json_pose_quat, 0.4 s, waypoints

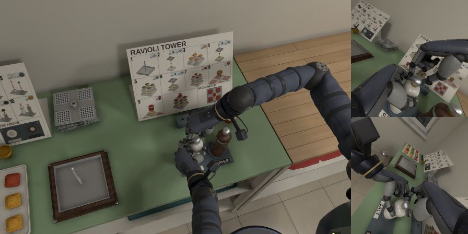R 539 -234 182, 0 0 -100, 90 45 0, 6, tips 6 30 124, 25 59 126, 7 43 71, -10 40 64, -21 40 58. L 539 -231 141, -13 -88 -45, -99 15 0, 31, tips 14 -14 124, 15 -75 125, 7 -45 63, -10 -43 56, -22 -42 51. Base. Camera 529 211 1015, 10 -51 -85, -95 -31 7
{"right": {"position": [0.539, -0.234, 0.182], "rotation": [0.002, -0.527, -0.850, -0.002], "gripper": 0.006, "thumb": [0.006, 0.030, 0.124], "index": [0.025, 0.059, 0.126], "middle": [0.007, 0.043, 0.071], "ring": [-0.010, 0.040, 0.064], "little": [-0.021, 0.040, 0.058]}, "left": {"position": [0.539, -0.231, 0.141], "rotation": [0.396, 0.557, -0.645, 0.341], "gripper": 0.031, "thumb": [0.014, -0.014, 0.124], "index": [0.015, -0.075, 0.125], "middle": [0.007, -0.045, 0.063], "ring": [-0.010, -0.043, 0.056], "little": [-0.022, -0.042, 0.051]}, "base": [0.000, 0.000, 0.000]}

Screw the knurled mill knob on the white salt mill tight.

{"right": {"position": [0.538, -0.234, 0.182], "rotation": [0.001, -0.526, -0.851, -0.008], "gripper": 0.000, "thumb": [0.019, 0.041, 0.120], "index": [0.018, 0.050, 0.121]}, "left": {"position": [0.539, -0.232, 0.141], "rotation": [0.398, 0.555, -0.647, 0.339], "gripper": 0.016, "thumb": [0.016, -0.033, 0.121], "index": [0.017, -0.057, 0.121], "middle": [0.007, -0.045, 0.062], "ring": [-0.011, -0.042, 0.056], "little": [-0.021, -0.040, 0.053]}}
